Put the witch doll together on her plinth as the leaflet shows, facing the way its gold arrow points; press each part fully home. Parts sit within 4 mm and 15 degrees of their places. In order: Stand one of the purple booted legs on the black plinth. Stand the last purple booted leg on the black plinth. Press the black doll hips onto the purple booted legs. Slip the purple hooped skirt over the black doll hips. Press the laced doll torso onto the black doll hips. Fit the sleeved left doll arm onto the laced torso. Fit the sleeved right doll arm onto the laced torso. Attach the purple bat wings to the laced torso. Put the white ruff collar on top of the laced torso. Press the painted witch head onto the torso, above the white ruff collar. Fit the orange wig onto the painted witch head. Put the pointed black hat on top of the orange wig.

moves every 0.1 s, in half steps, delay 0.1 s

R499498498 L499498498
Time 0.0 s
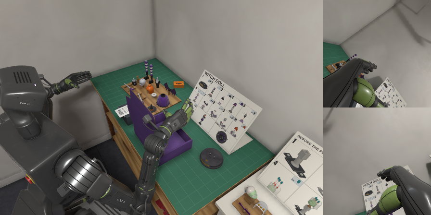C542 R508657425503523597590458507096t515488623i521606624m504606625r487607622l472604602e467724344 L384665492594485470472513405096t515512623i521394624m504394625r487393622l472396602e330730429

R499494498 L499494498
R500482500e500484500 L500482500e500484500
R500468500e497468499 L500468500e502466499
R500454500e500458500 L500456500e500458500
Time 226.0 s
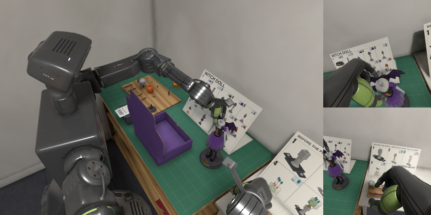C542 R552652327484588546594500533017t515524624i516569626m506543575r490540566l479539560e479632251 L556661410520597486438501421028t515483624i515424625m507455563r489458556l478458551e478614454

L490460506m500502507r501503505l501502505e495476498
L494480501i500499500m500500506r500501506l501503504
Lm499500505l501501505
Lr500499503l500500504
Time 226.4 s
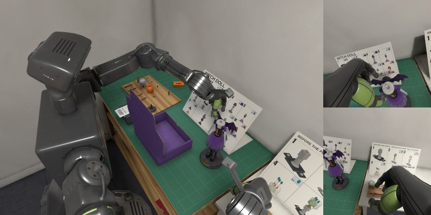C542 R552652327484588546594500533017t515524624i516569626m506543575r490540566l479539560e479633251 L554653411520597486438501421028t515483624i515424625m507457570r490460562l479460556e477609455

Lr500500502l500500502
Lt500501500i500498500m500500501
Lt499507501i501491502m500499512
Lt499517501i504482501m499490532
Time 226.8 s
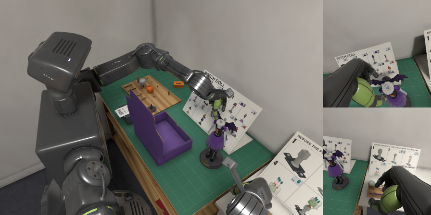C542 R552652327484588546594500533017t515524624i516569626m506543575r490540566l479539560e479633251 L555653411520597486438501421028t515483624i515423625m506457574r490460565l478461559e477609455

Lt500524499i505476499m499462547r500500501
Lt501521497i506483498m501441536
Li505490498m501454517l501500501
Lt500506499m501472502
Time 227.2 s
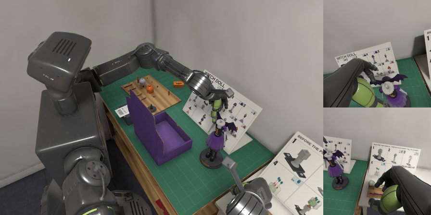C542 R552652327484588546594500533017t515524624i516569626m506543575r490540566l479539560e479633251 L555653411520597486438501421082t515507624i521397625m505422623r490460566l478461559e477609455

hold
hold
hold
hold
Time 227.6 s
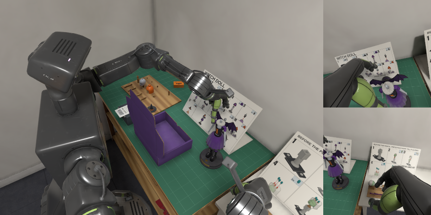C542 R552652327484588546594500533017t515524624i516569626m506543575r490540566l479539560e479633251 L555653411520597486438501421096t515513623i524394624m506394625r490460566l479461560e477609455

L482504526500498500500t500483502i500512501m500512500
L465512552499496498500
L450518574499492498500t500486501i500512500m500511500
L441522583499492498500t500492500i500510500m500512500e457510575
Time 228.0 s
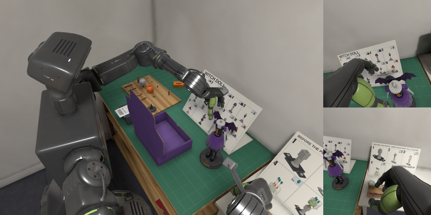C542 R552652326484588546594500533017t515524624i516569626m506543575r490540566l479539560e479633251 L550655418521597486440502420077t515497625i524406626m506405625r490460566l479461560e474610461

L440524586499492498500t500498500i500502500m500503500l500500499e450508574
L442524585499492498500t500497500i500503500m500503500l499500500e445510570
L442524585500492500500t500499500i500501500l500500499
L441522583500492500500t500494500i500503500m500504500r500500498l500500499
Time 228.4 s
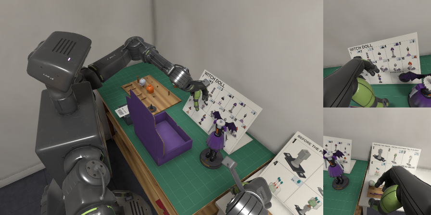C542 R552652327484588546594500533017t515524624i516569626m506543575r490540566l479539560e479632251 L537661437523596487445502416066t515493625i523412626m506411625r490460566l478461559e462612478

L440524586499492498500t500501500i501500500m500501500r500499500l501500500
L441524588499492498500t500496500i500503500m500503500r500500499l500500499e426516555
L440524586500490500500t500501500i500501500m501501500r500500501l500500501e423512550
L440522586500490500500t500495500i500502500m500503500r500500499l500500499e418516546
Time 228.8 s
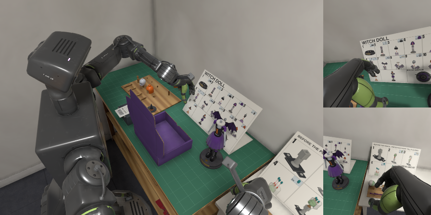C542 R552652327484588546594500533017t515524624i516569626m506543575r490540566l479539560e479632251 L525666456525596488451502413060t515490625i524415626m506414626r490460565l479461559e447616491

L442524585497492499500t500502500m500501500r500500501l500500501e416520538
Re501500502 L442524585499492498500e411522534
L439524584499492498500e412520527
L440522586499492498500
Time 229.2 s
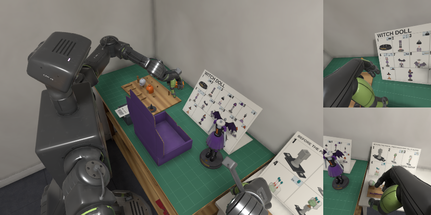C542 R552652327484588546594500533017t515524624i516569626m506543575r490540566l479539560e479633251 L512672475527596489456502410060t515491625i524416626m506416626r490460566l478461559e427621500

L440524586500492500500
L442524585499492498500
L442524585499490498500
L442524585499490498500
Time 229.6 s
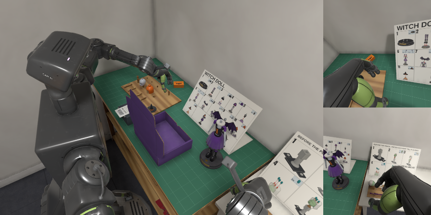C542 R552652327484588546594500533017t515524624i516569626m506543575r490540566l479539560e479632251 L500678494529595489462501407061t515491625i524416626m506416626r490460566l478461560e407625504

L442524585501492497500
L440522586501492497500
L439522584499492498500
L441524583500492500500
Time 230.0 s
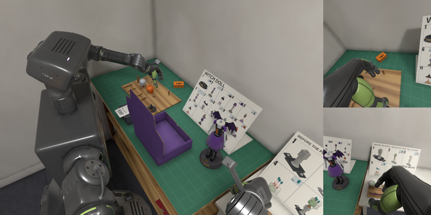C542 R552652327484588546594500533017t515524624i516569626m506543575r490540566l479539560e479632251 L487683513531595491468501405061t515491625i524416626m506416626r490460566l478461560e390628502

L441524583500490500500
L441522583499490498500
L442522585499492498500
L441524583499492498500
